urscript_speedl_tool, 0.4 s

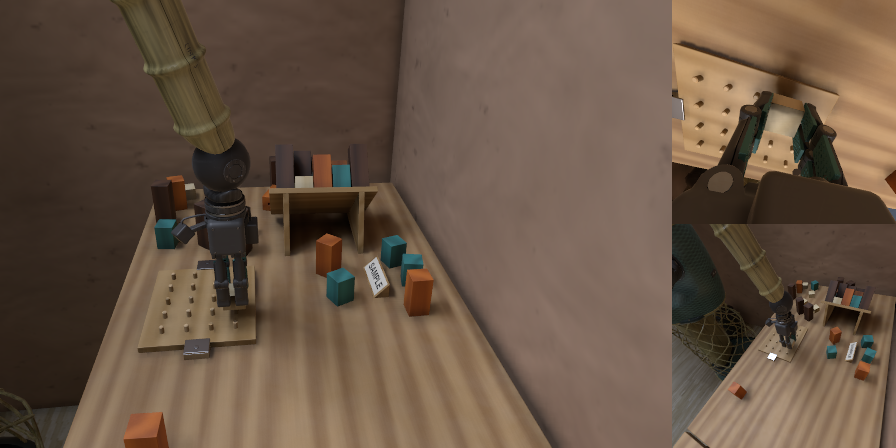R -164 524 747, 1 100 1, 15 0 -99, 37. Base. Camera 591, 1 47 88, 100 -3 0

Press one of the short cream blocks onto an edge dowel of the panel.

speedl(in_tool([0.003, -0.004, 0.022, 0.00, 0.00, 0.00]), a=5)
rq_move(193)
set_base([0.000, 0.000, 0.000])
